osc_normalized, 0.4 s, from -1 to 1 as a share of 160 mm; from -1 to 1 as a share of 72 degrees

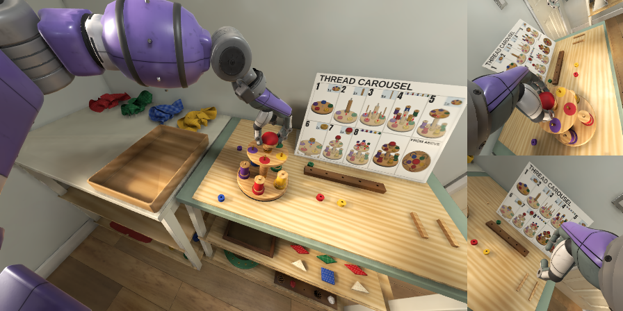R 534 -345 231, 0 0 -100, 99 17 0, 12, tips 17 28 106, 18 66 108, 6 43 74, -10 40 66. L 535 49 184, 1 1 -100, -59 81 0, 39, tips 15 -19 124, 24 -73 125, 5 -73 125, -10 -43 56. Base. Head 20 43. Camera 191 28 436, 69 24 -68, 33 -94 0

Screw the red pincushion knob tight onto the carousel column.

[0.000, 0.000, 0.000, 0.000, 0.000, 0.000, 0.74, 0.000, 0.000, 0.000, 0.000, 0.000, 0.000, 0.000, 0.000, 0.000, 0.000, 0.000, 0.000, 0.004, -0.004, -0.001, 0.001, 0.008, -0.567, 0.49, 0.000, 0.000, 0.000, 0.000, 0.000, 0.000, 0.000, 0.000, 0.000, 0.000, 0.000, 0.000, 0.000, 0.000, 0.000, 0.000, 0.000]
